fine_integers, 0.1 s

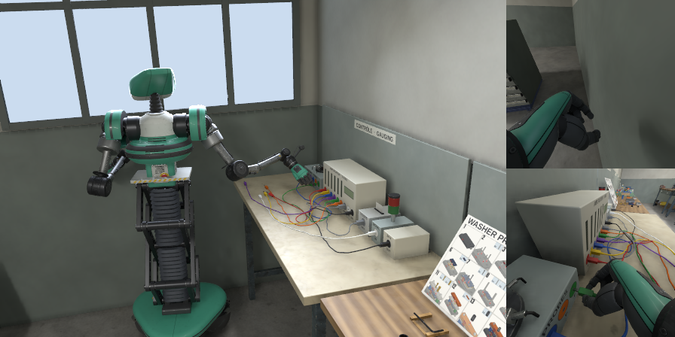R 83 -788 57, 10 -57 -81, -99 -16 0, 2, tips 15 34 124, 16 58 126, 6 45 62, -10 43 56, -22 42 51. L 282 365 100, 57 15 -81, 27 -96 2, 13, tips 15 -27 125, 15 -66 125, 6 -43 74, -10 -40 66, -22 -39 60. Base. Camera -2094 -369 850, 95 -4 -30, -6 -100 -5
8333,-78825,5738,20349,-17236,6529,198,1518,3422,12404,1608,5763,12552,643,4479,6215,-998,4298,5575,-2191,4173,5093,28156,36459,9975,-28934,-4053,-9520,1267,1475,-2726,12477,1514,-6648,12542,647,-4338,7398,-996,-4043,6567,-2163,-3919,5961,0,0,0

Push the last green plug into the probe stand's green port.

8407,-79021,5729,20262,-17343,6574,0,2031,6676,10754,2257,2518,10703,637,4486,6256,-1016,4260,5580,-2154,4178,5109,28164,36436,9988,-28934,-4054,-9518,1273,1499,-2732,12430,1502,-6640,12537,641,-4339,7410,-998,-4044,6538,-2125,-3922,5926,-1,-8,1
